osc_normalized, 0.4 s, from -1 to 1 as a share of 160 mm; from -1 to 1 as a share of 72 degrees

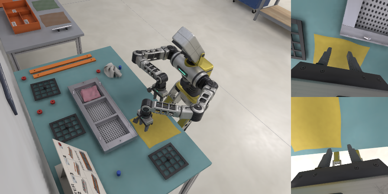R 342 54 108, 0 0 -100, 12 -99 0, 49. L 543 188 90, 0 0 -100, 1 -100 0, 50. Base. Camera 1080 845 1267, -43 -54 -73, -84 54 9

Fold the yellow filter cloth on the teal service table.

[-0.099, 0.445, -0.208, 0.000, 0.003, -0.057, 0.11, 0.021, -0.055, -0.151, 0.000, 0.000, 0.000, 0.10, 0.000, 0.000, 0.000]
